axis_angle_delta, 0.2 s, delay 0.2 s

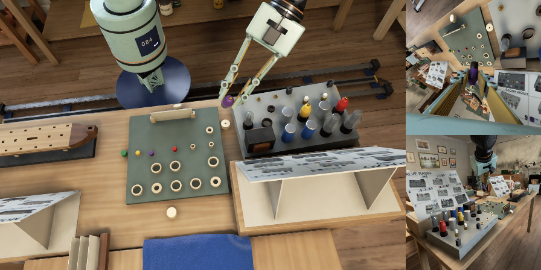R 799 -123 255, -2 -72 -69, 89 30 -34, 29. Base. Camera 1109 -458 880, -39 27 -88, 68 73 -8

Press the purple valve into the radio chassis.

position: 3.5 6.0 -1.1; rotation: -0.15 -0.55 0.82 25.9; gripper: 0.1
base: 0.0 0.0 0.0
